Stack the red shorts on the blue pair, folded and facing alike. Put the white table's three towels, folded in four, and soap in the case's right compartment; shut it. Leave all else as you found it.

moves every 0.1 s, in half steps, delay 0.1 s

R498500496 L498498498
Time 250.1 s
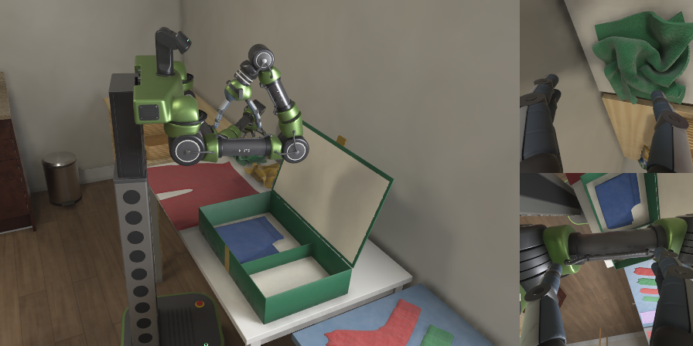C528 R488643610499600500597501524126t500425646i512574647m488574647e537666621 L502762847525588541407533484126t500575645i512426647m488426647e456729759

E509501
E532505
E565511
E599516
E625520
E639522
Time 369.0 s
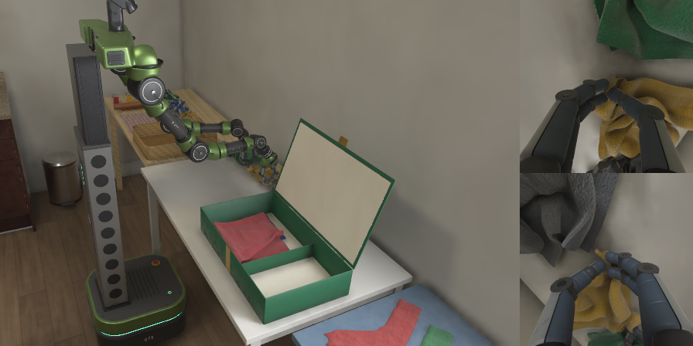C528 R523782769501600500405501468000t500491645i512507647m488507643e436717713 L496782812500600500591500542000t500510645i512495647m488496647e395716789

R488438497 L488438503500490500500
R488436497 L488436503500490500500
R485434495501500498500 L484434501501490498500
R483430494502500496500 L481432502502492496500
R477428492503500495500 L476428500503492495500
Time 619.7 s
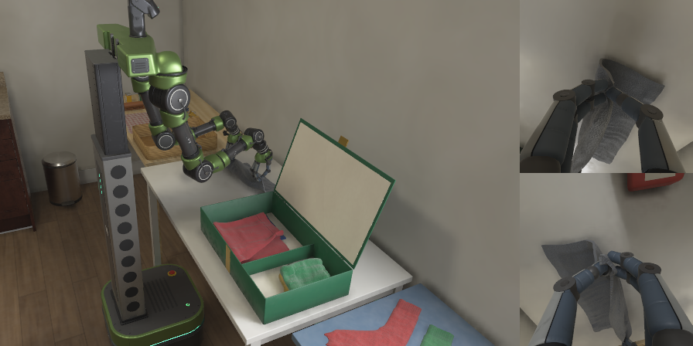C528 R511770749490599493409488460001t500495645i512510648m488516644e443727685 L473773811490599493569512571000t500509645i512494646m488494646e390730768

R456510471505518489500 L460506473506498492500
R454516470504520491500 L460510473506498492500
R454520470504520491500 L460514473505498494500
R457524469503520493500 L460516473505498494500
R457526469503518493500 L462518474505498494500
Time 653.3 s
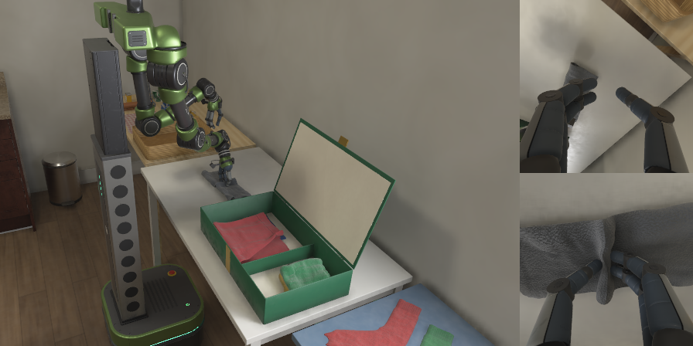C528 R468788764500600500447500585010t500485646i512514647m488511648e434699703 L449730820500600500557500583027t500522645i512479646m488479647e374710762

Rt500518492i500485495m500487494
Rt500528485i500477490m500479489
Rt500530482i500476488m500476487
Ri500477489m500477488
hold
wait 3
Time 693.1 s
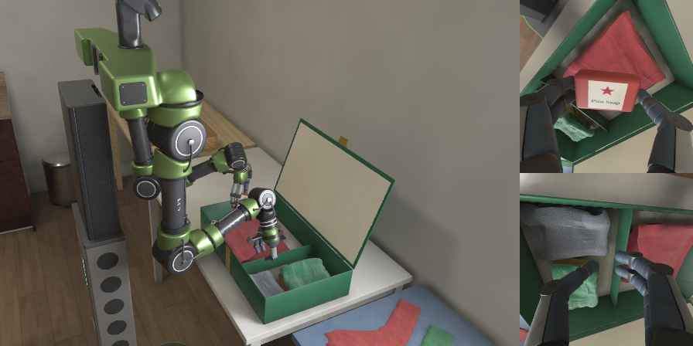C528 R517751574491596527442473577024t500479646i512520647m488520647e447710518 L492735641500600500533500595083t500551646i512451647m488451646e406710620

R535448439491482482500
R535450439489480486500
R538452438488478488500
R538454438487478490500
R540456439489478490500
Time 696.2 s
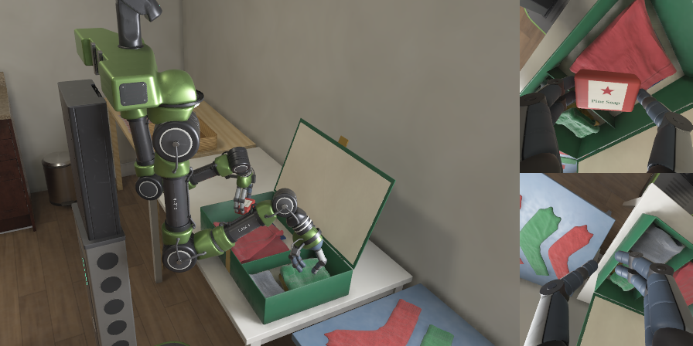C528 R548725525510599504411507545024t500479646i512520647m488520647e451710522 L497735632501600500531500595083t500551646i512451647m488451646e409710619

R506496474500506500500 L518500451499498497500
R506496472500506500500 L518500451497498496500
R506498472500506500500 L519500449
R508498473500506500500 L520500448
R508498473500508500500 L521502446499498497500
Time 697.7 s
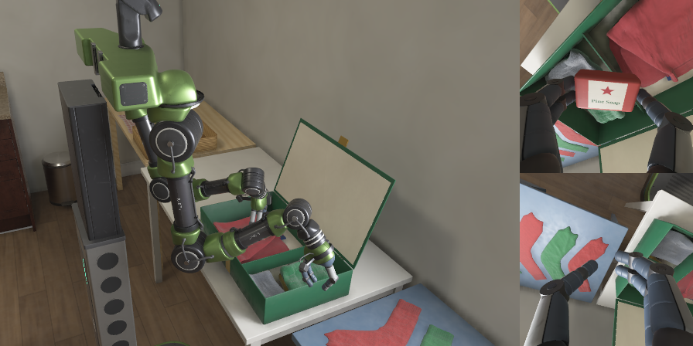C528 R554724508509599505419504558024t500479646i512520647m488520647e459710522 L512738598506600497527501596083t500551646i512451647m488451646e425706611

R507498470500508500500 L526518435495486497500
R507498470500508500500 L526526435495484497500
R506498472500508500500 L526532435494484499500
R506498474500508500500 L524536440494484499500
R505498476500506500500 L522540444494486499500
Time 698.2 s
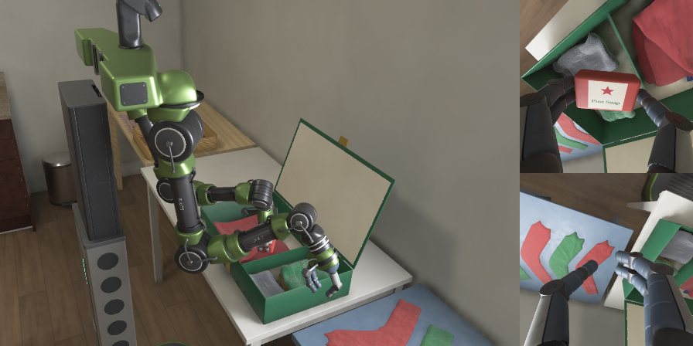C528 R557724501509599505423504563024t500479646i512520647m488520647e462710521 L518744583507600494517504598083t500551646i512451647m488451646e433703605

R505498480500506500500 L518540451495486497500
R503496484500506500500 L516542457496486498500
R501496489500506500500 L512540466496484500500
R498498495500506500500 L508540473496482500500
L506542478495480502500
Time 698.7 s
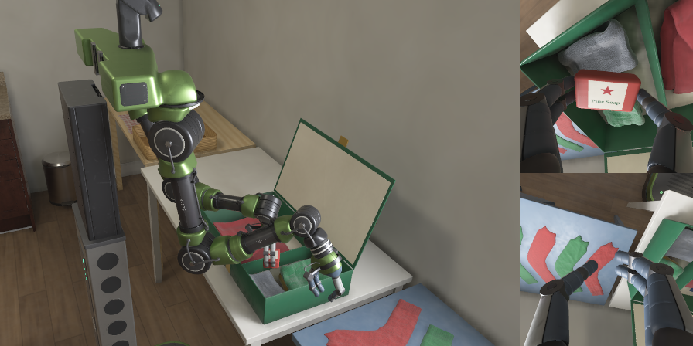C528 R558724497509600505426504567024t500479646i512520647m488520647e465709520 L522753573508599492506508600083t500551646i512451647m488451646e439699600

R497498501 L504544482496476505500
L502546486495476506500
L501548489495474506500
L500546491495476506500
L501544494495478506500
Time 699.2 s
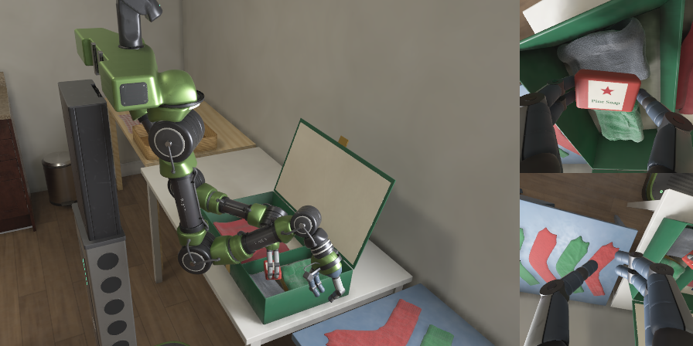C528 R558724497509600504426504568024t500479646i512520647m488520647e465709520 L523763569506599490489511599083t500551646i512451647m488451646e445696597

L497542496496482505500
L496540498497484505500
L496540500498486504500
L497536501498488504500
L497524501
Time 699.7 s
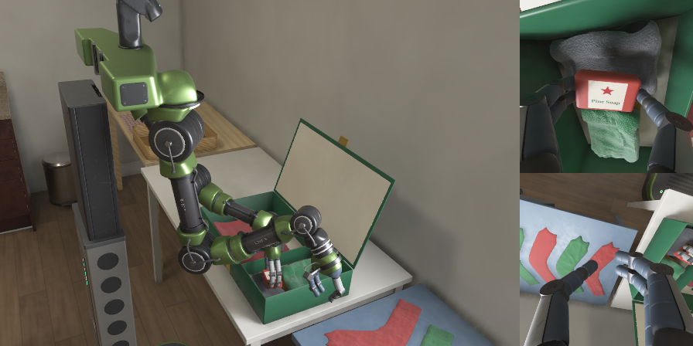C528 R558724497509600504426504568024t500479646i512520647m488520647e465709520 L524772568503599488476512596083t500551646i512451647m488451646e450692595

L497512501
hold
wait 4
L498498499
R496498503
hold
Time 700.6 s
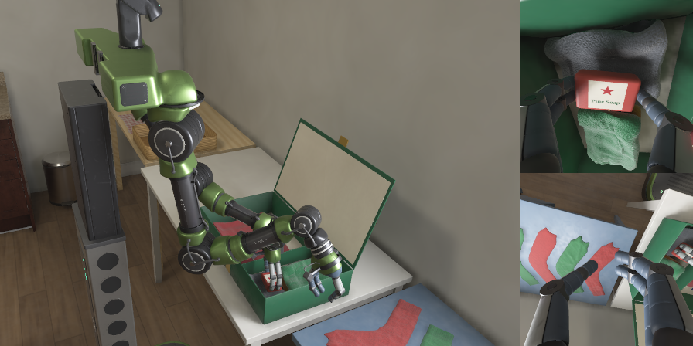C528 R558724497509600504426504568024t500479646i512520647m488520647e465709520 L524775568503599488474512596083t500551646i512451647m488451646e452690594

hold
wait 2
L497500501
L497504501
L497508501
L497508501
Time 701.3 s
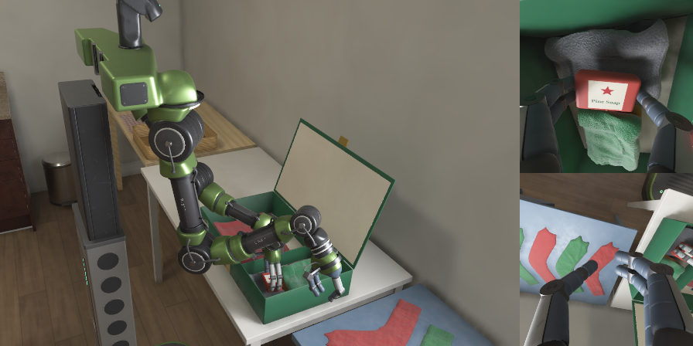C528 R558724497509600504426504568024t500479646i512520647m488520647e465709520 L524775568503599488474512596083t500551646i512451647m488451646e453690594

L497508501
L497508501
L497508501
L497508501
L496508503
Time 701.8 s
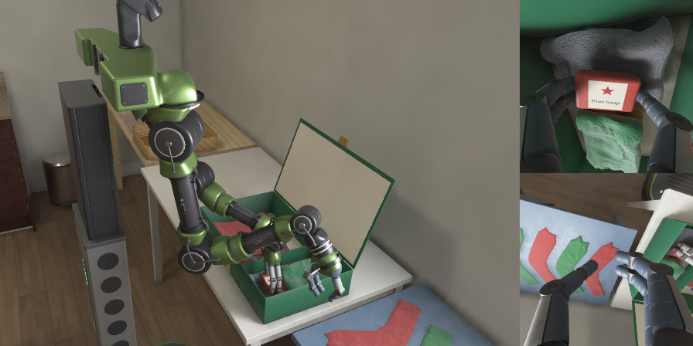C528 R558724497509600504426504568024t500479646i512520647m488520647e465709520 L524777568503599488474512596083t500551646i512451647m488451646e454689594

L497508501
L496508503
L497508501
L497508501
L496510500
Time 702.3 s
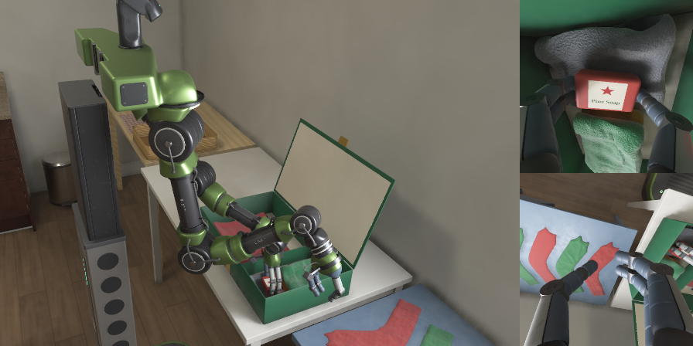C528 R558724497509600504426504568024t500479646i512520647m488520647e465709520 L524779568503599488474512596083t500551646i512451647m488451646e455688593

L495510502
L495510502
L497496501
hold
hold
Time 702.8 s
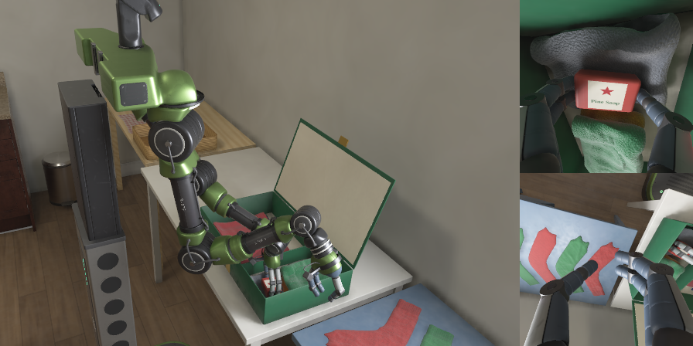C528 R558724497509600504426504568024t500479646i512520647m488520647e465709520 L524781568503599488474512596083t500550646i512451647m488451646e456687592

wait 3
Lt500489500i500509500m500510500
Lt500496500i500503500m500503500
L496500503t500501500i500499500m500499500
Lt500502500i500498500m500498500
Lt500504500i500497500m500497500
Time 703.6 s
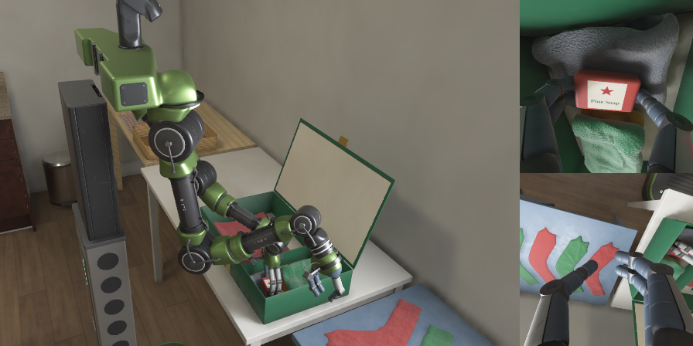C528 R558724497509600504426504568024t500479646i512520647m488520647e465709520 L524780568503599488474512596086t500552645i512449647m488449646e455687593

Lt500504500i500496500m500496500
Lt500507500i500493500m500492500
Lt500506500m500494500
hold
Lm500499500
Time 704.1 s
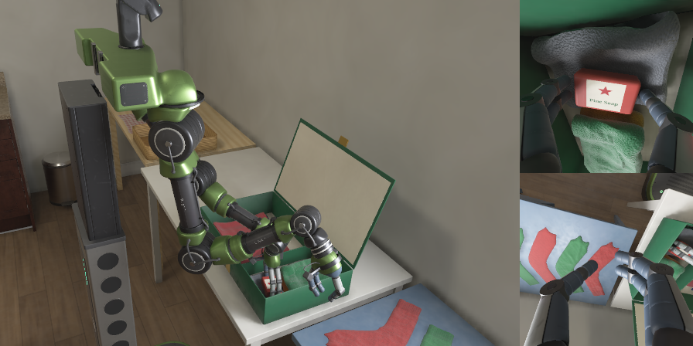C528 R558724497509600504426504568024t500479646i512520647m488520647e465709520 L524780568503599488474512596101t500559646i512442647m488441647e455687593

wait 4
L496494500
L495482502
L496468505
L495456506
L497446507501500498500
L496440509502506496500
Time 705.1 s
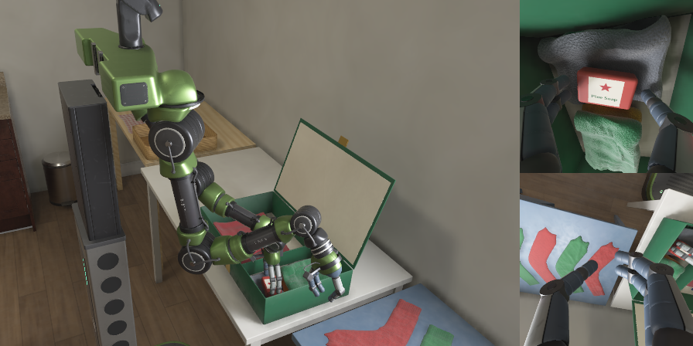C528 R558724497509600504426503568024t500479646i512520647m488520647e465709520 L523778569503599488474512596102t500560646i512441647m488441647e453690594

L496432509503512495500
L495430511505522494500
L495428511506528492500
L495434511507532490500
L494438513506530492500
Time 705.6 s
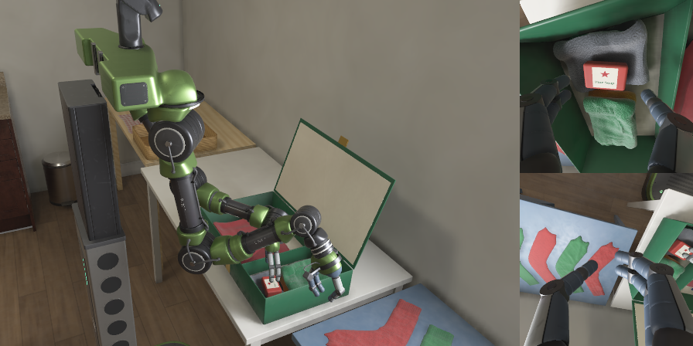C528 R558724497509600504426503568024t500479646i512520647m488520647e465709520 L523763571506599490484511598102t500560646i512441647m488441647e446695597

L497446512506528492500
L498454510505522494500
L498470508504516495500
hold
hold
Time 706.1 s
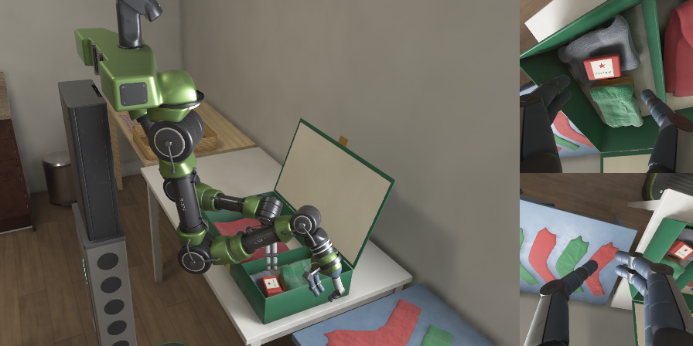C528 R558724498509600504426504568024t500479646i512520647m488520647e465709520 L523753573509599492503507600102t500560646i512441647m488441647e440699599

hold
hold
L500480509501506498500t500492500i500508500m500509500
L502462519504512497500t500488500i500512500m500512500
L507448528506518496500t500488500i500512500m500512500
L507444532506520496500t500488500i500512500m500512500
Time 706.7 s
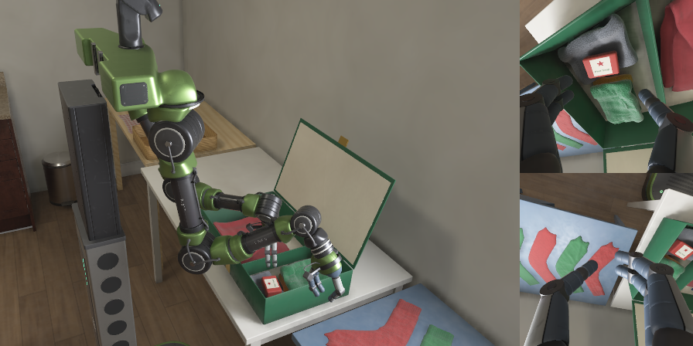C528 R558724497509600504426504568024t500479646i512520647m488520647e465709520 L524750574510599493507506600090t500554646i512447647m488447647e440699600

L509442533508520497500t500488500i500512500m500512500
L511440534508520497500t500488500i500512500m500512500
L513438535508522497500t500488500i500512500m500512500
L512436536507524494500t500488500i500512500m500512500
L513434539509524495500t500498500i500502500m500502500
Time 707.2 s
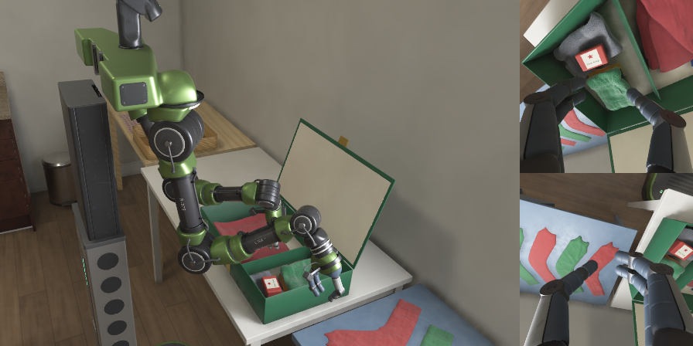C528 R558724498509600504426504568024t500479646i512520647m488520647e465709520 L526738581511599497522501598055t500536646i512464647m488464647e439700601

L514432542509524495500t500493498i500505499m500505499
L517428543509526495500t500499500i500501500m500501500
L521424545509528495500t500493499i500505499m500505499
L522422548511530494500t500498500i500502500m500502500
L524420549511530494500t500497500i500502500m500502500
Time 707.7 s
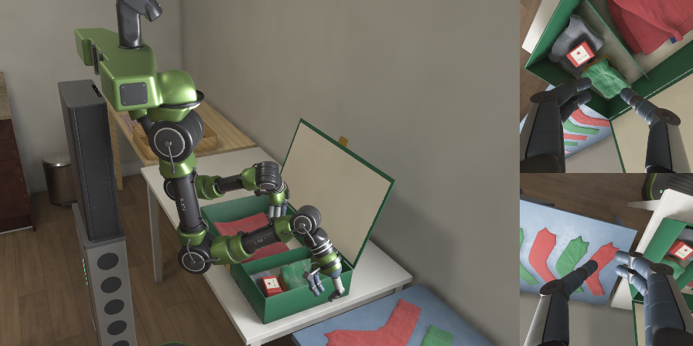C528 R558724497509600504426504568024t500479646i512520647m488520647e465709520 L530724589514599500539495592040t500528645i512471646m488471646e440700603

L525420551511532494500t500493498i500506499m500506499
L526418554511532494500t500499500i500501500m500501500
L528416557511532494500t500495499i500504499m500504499
L530414558511532494500t500504502i500498501m500499501
L532410559509526495500t500504501
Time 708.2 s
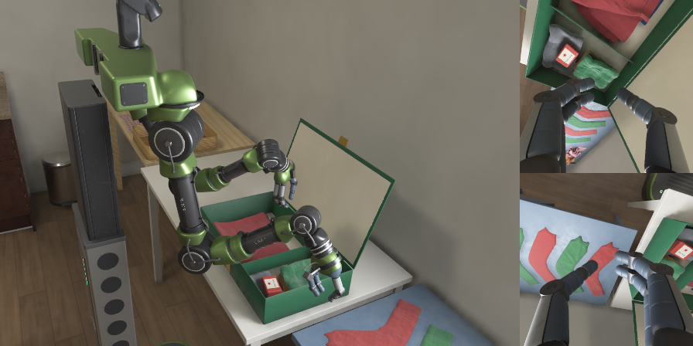C528 R558724497509600504426504568024t500479646i512520647m488520647e465709520 L535709599517598504557487581031t500523644i512475646m488475646e444698606

L533406562508520497500i500498501m500498501
L535402563506516496500
L536398565507514499500
L536398565507512499500
L537398566507512499500
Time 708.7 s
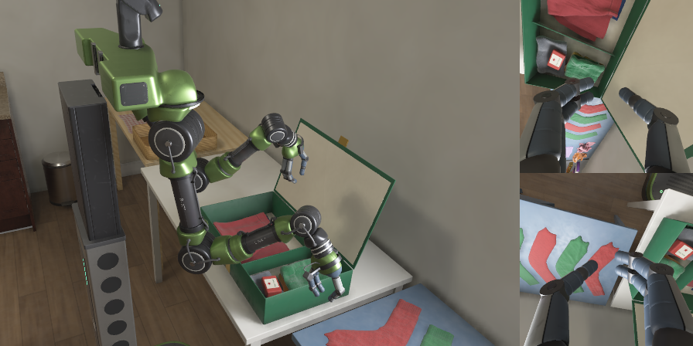C528 R558724497509600504426504568024t500479646i512520647m488520647e465709520 L544688612521598507570480569036t500527645i512474647m488474647e454692609

L538404564505512498500
L541410563505512498500
L542420562505512498500
L543428560505512498500
L544442556505510498500
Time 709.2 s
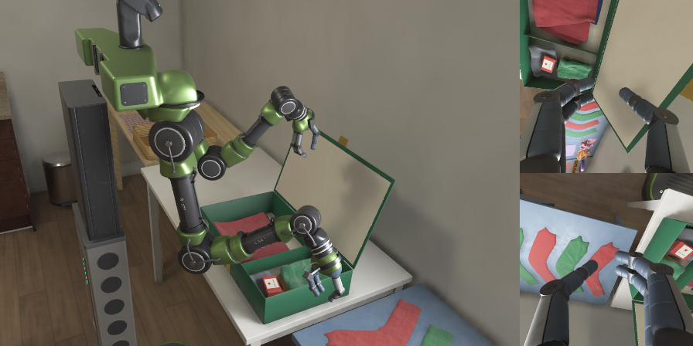C528 R558724498509600504426504568024t500479646i512520647m488520647e465709520 L553669626522597509575477562036t500527645i512474647m488474647e468681614

L546454552505510498500
L548468549505510498500
L547478546505510498500
L549486543503508499500
L549492543503506499500
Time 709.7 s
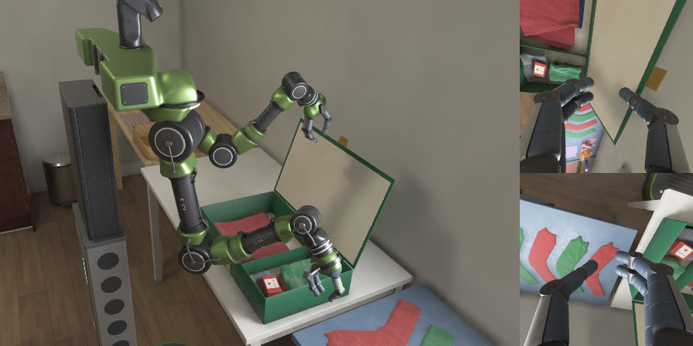C528 R558724497509600504426504568024t500479646i512520647m488520647e465709520 L563660636523597511580475555036t500527645i512474647m488474647e476672620

L552494540503506499500
L554496541504506500500
L555496539502506501500
L553496538502506501500
L552498535
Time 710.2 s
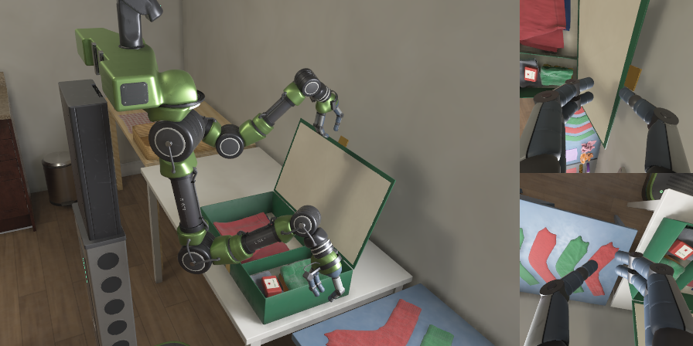C528 R558724498509600504426504568024t500479646i512520647m488520647e465709520 L575659645523597512582474550036t500527645i512474647m488474647e481665625

L548498534503504499500
L535498525
hold
hold
hold
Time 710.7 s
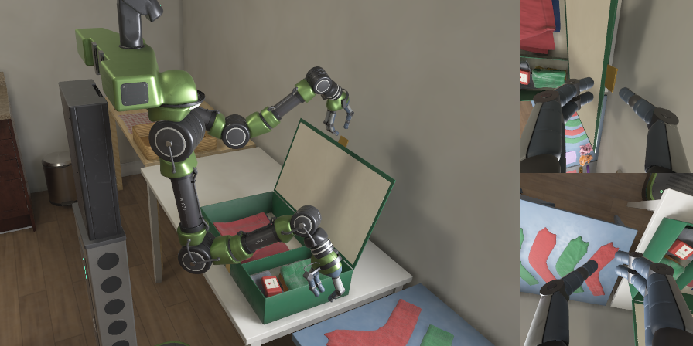C528 R558724498509600504426504568024t500479646i512520647m488520647e464709520 L584659651522597513584474548036t500527645i512474647m488474647e485657628

hold
hold
hold
L505502504
L510508507
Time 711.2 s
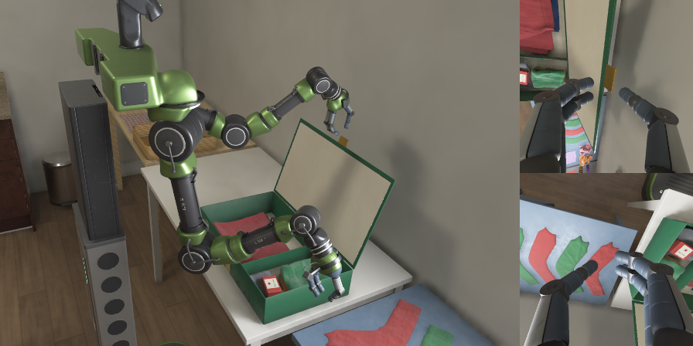C528 R558724497509600504426504568024t500479646i512520647m488520647e464709520 L584659651523597513584474548036t500527645i512474647m488474647e485657628

L517514510
L517518510500502500500
L516520512
L515524511
L511528510500500500500
